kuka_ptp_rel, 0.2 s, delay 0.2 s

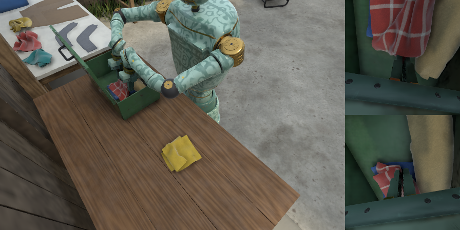R joints 78 59 -77 123 -146 103 120, 459 -249 59, 20 0 -98, -98 -2 -20, 6. L joints 80 -9 -81 81 98 -122 38, 458 -117 57, 19 2 -98, -98 -1 -19, 4. Torso joints 257. Base. Camera 731 662 863, -35 -48 -81, -79 61 -2

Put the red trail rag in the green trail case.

R: PTP_REL {A1 -0.60, A2 -0.02, A3 -0.06, A4 -0.20, A5 0.07, A6 -0.38, A7 0.06}
R: GRIP(7.1)
L: PTP_REL {A1 -0.45, A2 -0.26, A3 -0.16, A4 -0.57, A5 -0.23, A6 0.32, A7 -0.37}
L: GRIP(0.0)
